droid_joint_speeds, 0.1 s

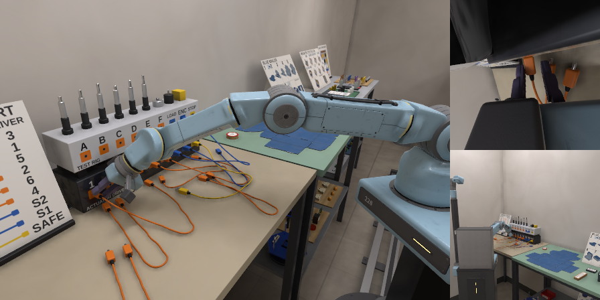R joints 12 77 -2 37 32 21 12, 908 -166 919, 79 -2 -62, -54 -51 -67, 24. Torso joints 567. Base. Camera 733 525 1325, -20 -89 -41, -98 22 1

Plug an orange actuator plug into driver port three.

[0.06, -0.22, 0.21, 0.41, 0.06, -0.22, -0.15, 0.59, 0.001, 0.000, 0.000, 0.00]
